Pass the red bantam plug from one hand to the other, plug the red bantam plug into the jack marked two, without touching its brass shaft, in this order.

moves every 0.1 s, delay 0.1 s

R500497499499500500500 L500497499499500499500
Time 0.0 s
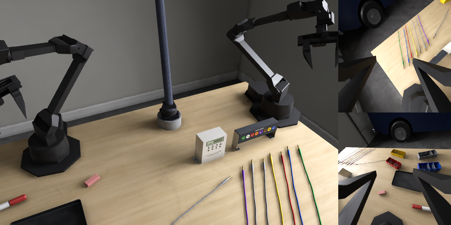C536 R402611393564554445430511429066 L625607463494568427407521528066

R508497499496496501500 L502501497500504497500
R521498497492489502500 L505506493501509493500
R539502496487479503500 L508515489503517488500
R556507496483470504500 L509524485506523484500
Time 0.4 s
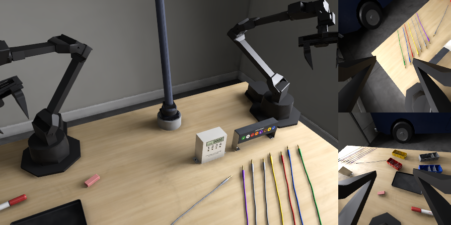C536 R407611392568552449437505422066 L626609462492569428411528537066

R568512499482465503500 L508529483507528481500
R574515502483463502500 L505531482507531480500
R576516504484463502500 L503532483507532479500
R576514505484465502500 L501532483506532479500
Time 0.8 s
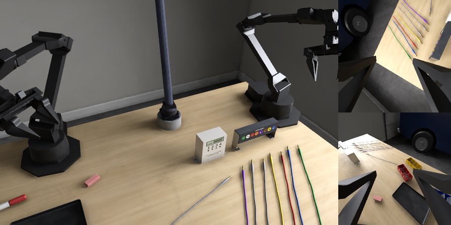C536 R429616392583547471475485404066 L628619456486577438438542566066

R576514507484467502500 L499532483506532480500
R576514510485469502500 L496532483505533480500
R575512512484470502500 L494532483505533481500
R575511513483471502500 L493532483504534481500
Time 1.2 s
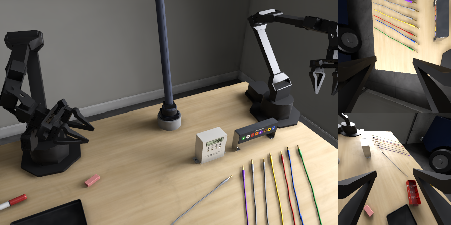C536 R454623396588548496513469406066 L627629451483584449478547586066

R575511512481472502500 L491532485504534482500
R576511509480474502460 L490531486504534482470
R577510506479475501500 L488531488503534483500
R577510503478477499500 L487530489503535483500
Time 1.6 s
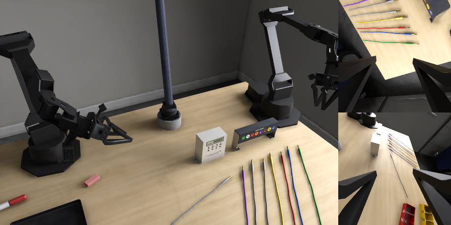C536 R478629400584552513542452423056 L624640447483590460523543587057

R577510501477478498500 L486530490502536483500
R578510499476479497500 L485531491502536484500
R579511497475479496500 L485531492502536484500
R579514496475480494500 L485529493502536485500
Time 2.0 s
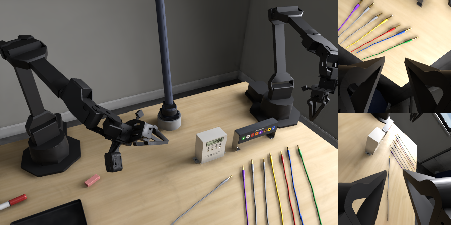C536 R505636400580556521559433455026 L618651444486595471568531566036

R578515497474480493500 L485528494501536485500
R577514499474481493500 L484528495501536486500
R575513506474481492500 L483528496501536487500
R573512515475481491500 L481528497501537487500
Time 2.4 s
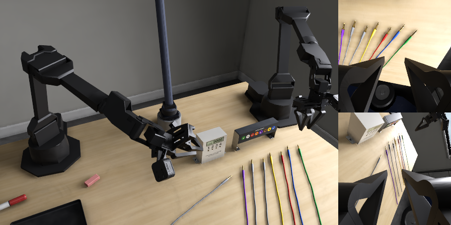C536 R527643400578558523561423485026 L613659442490597477591519537036

R569514526476481491500 L481530498501537487500
R563517537479481491500 L480532499501537487500
R554517544482483492500 L482534499501533489500
R543514546486486493500 L485536498500527492500
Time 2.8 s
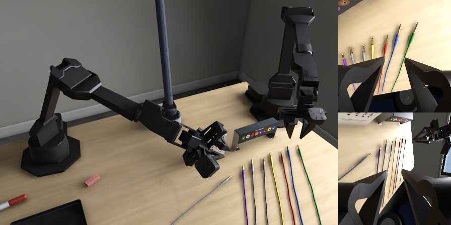C536 R548653412577558526555419520026 L606671442495598482600503492036

R532508539490489494500 L491533498500517495500
R523502528493493495500 L495527498500509497500
R515497515495496496500 L498517498
R509492506 L499509499
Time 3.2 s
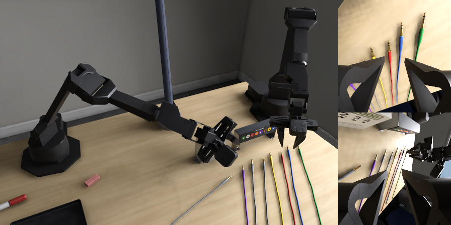C536 R554657421576558529551419529026 L605679442496599483598500481036

L500504499499501500500
hold
L500500499
hold
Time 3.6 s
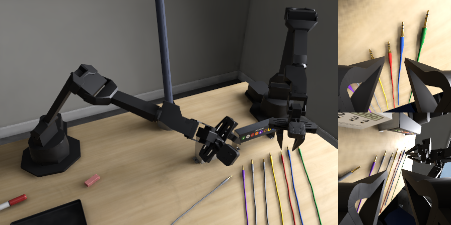C536 R555658422576558529551419530026 L605680442496598483598500480036

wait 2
L495503498499498500482
L491507496498496500500
L488513494497494501500
L489517493497494501500
L494517493497495500500
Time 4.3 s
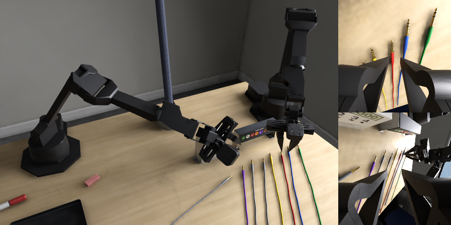C536 R555658422576558529551419530026 L602683441497598481599500486018

L498514494498497500500
L500509496
L500505497
hold
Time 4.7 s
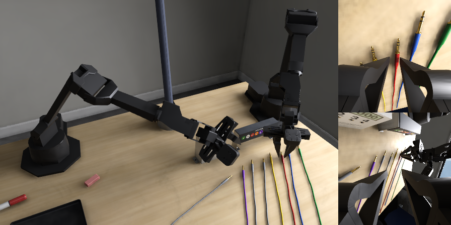C536 R555658422576558529551419530026 L601688439497598480599500489018

L500501499
hold
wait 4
L501501500
L503502500
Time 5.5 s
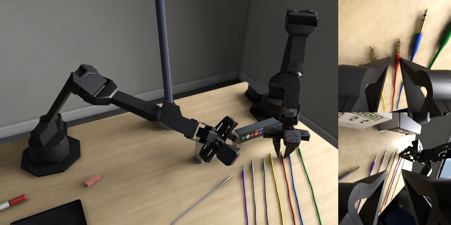C536 R555658422576558529551419530026 L601688439497598480599500489018

hold
L504501500
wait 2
L503500500500499500482
hold
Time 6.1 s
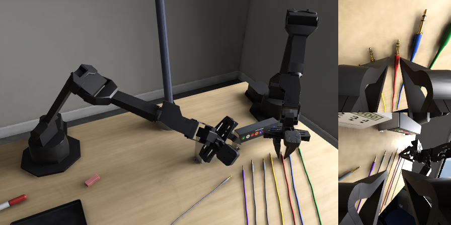C536 R555658422576558529551419530026 L601689439497598479599500489018

hold
hold
hold
hold
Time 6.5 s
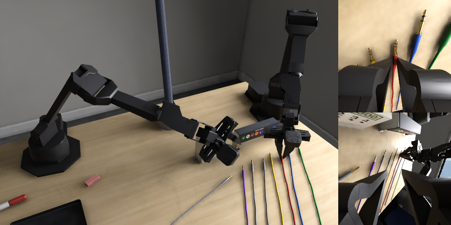C536 R555658422576558529551419530026 L602689439497598479599501489007

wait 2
R504489499 L496485495498500501500
L487470491497501502500
R504490499 L470458489496503508500
R505489499 L453453488493505516500
R506490499 L440458490492507523500
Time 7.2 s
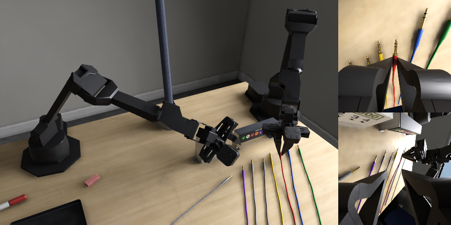C536 R555659421576559529551419530026 L593679438487597479598510485007

R507490499499500496500 L433463490490507528500
R507489499 L431470490489505530500
R507489498 L433475487487501530500
R507488498 L443477483486496528500
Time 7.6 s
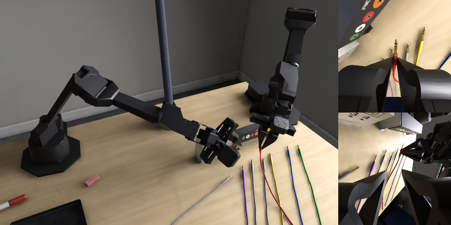C536 R556659421576558529550419530026 L574672436460587472591534476007

R507489499 L455481480486491525500
R506489499 L470486478488488519500
R506490500 L482491479491486514500
R505489500 L491495484494488509500
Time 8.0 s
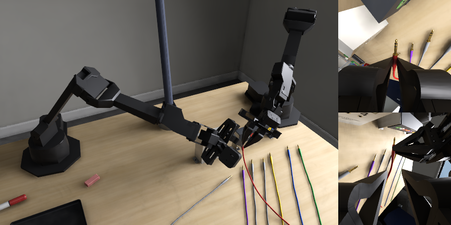C536 R557660421576558529550419530026 L561667430445571456583550476007

R505489500 L497497490497490505500
hold
hold
R504487500
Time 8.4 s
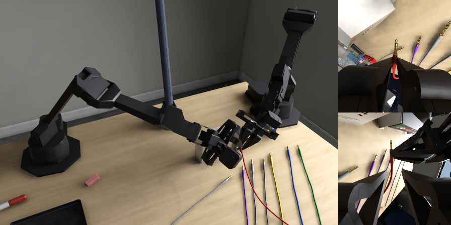C536 R557660421576558529550419530026 L561667428446568450583553482007

hold
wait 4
R503494504500500498492
R503500507501500498500
R507503510
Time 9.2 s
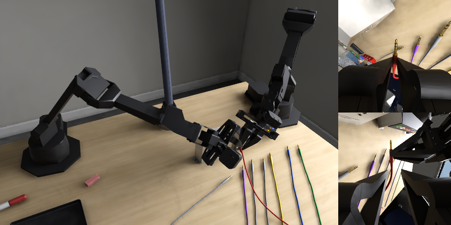C536 R557661421576558529550419530018 L561667428446568450583553482007

R511503512502500498500
R514502511
R516497508500500497500
R514494505
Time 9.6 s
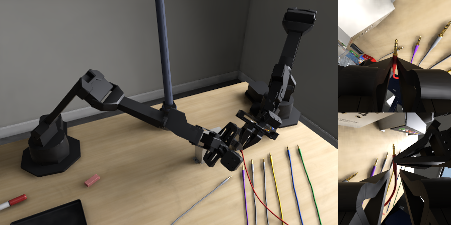C536 R560666425576558530551419528018 L561667428446568450583553482007

R511492502
R509490501
R507489501
R506489501
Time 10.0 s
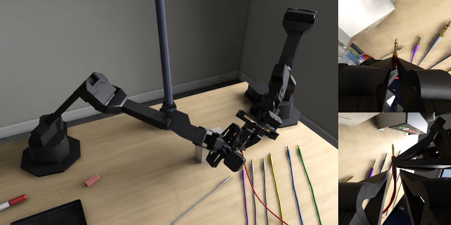C536 R561667425576558530551419529018 L561667428446568450583553482007

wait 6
R504477502499500496500 L499498499
R503470504499500495500
R502468504
hold
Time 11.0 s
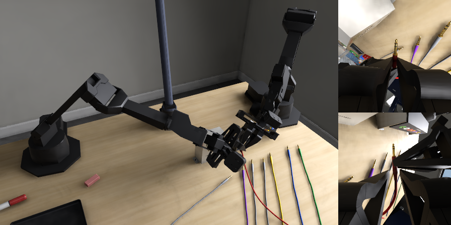C536 R562667425576558530551419528018 L561667428446568450583553482007

R502467504499500494482
hold
hold
R503469503
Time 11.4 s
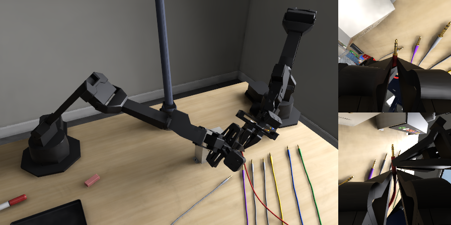C536 R561667425576558530551419528007 L561667428446568450583553482007

hold
hold
L498499500499500500513
L498498502
L501493503499500501500
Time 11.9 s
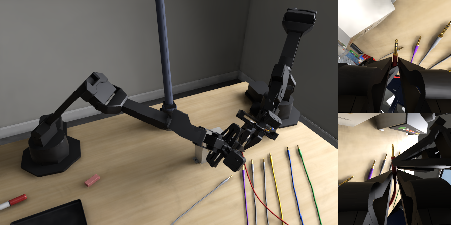C536 R561667425576558530551419528007 L560667428446568450583553482019

L506485505
L512477507
R503472501499499495500 L517471510
R500484497502496498500 L525470513
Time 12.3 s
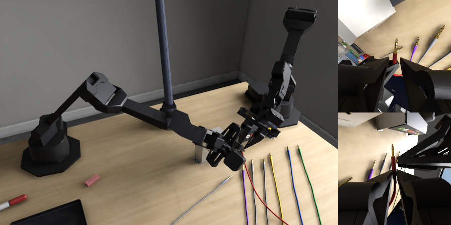C536 R561667426576558530551419528007 L563663430446568450582555484020

R496497493505492502500 L531468513
R488508485509487506500 L537463508497501500500
R478517479512484509500 L539460503496501499500
R469512477514481509500 L533464500
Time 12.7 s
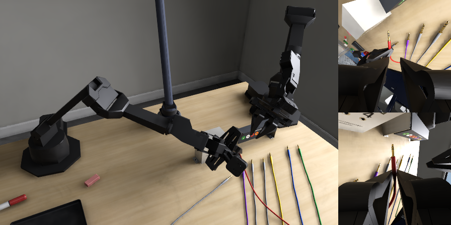C536 R558672424566560544553420528007 L574655434445568450582554483020

R466505480515480508500 L524469498
R471499491514481507500 L513477498
R479494501512483506500
R487489510509487504500
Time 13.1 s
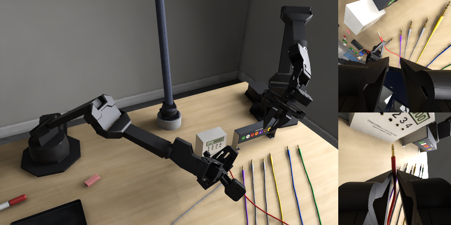C536 R546677420546557568558423526007 L581649434446568450583553482020

R493487513507490502500
R498486509504494500500
hold
R503488503500498498500
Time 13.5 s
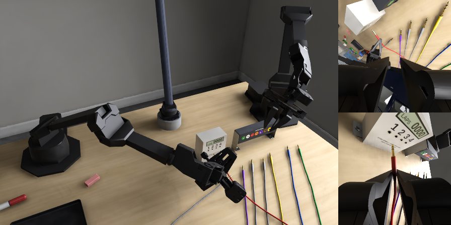C536 R544676422540555573558423526007 L581649434446568451583553482020

hold
hold
hold
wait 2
R505488504500498497500
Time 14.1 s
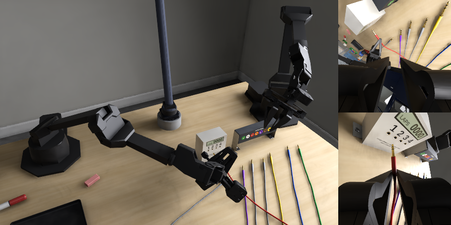C536 R544676422540555573558423526007 L581649434446568451583553482020

R507487506501497498500
R508486507502496498500
R507485508502495498500
R505479508500496496500
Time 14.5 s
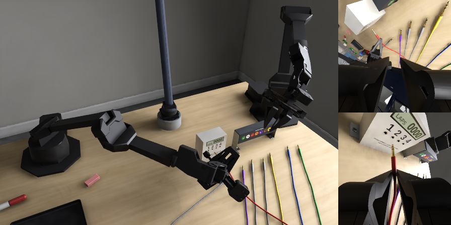C536 R546675423537554575558423527007 L581649434446568451583553482020

R503473507499497495500
R502473506499499494500
R502473505
hold
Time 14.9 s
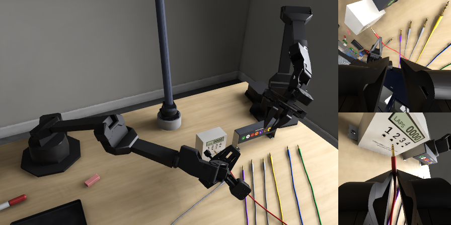C536 R546675425536554576557423527007 L581649434446568450583553482020

R503472503
hold
hold
hold
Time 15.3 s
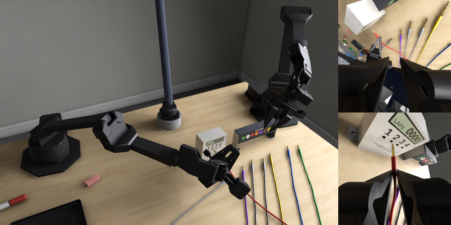C536 R545675425536554576558423527007 L581649434446568450583553482020

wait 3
R502473503
R501474503
R500474504
R501474505
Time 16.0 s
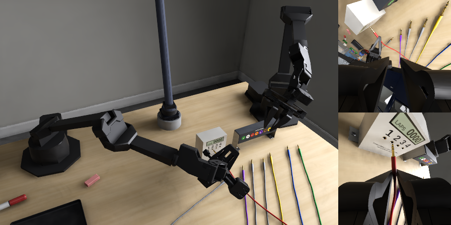C536 R545675425536554576557423527007 L581649434446568450583553482020

R501474508498499495500
R502474512
R503474516499498495500
R503474518499497495500
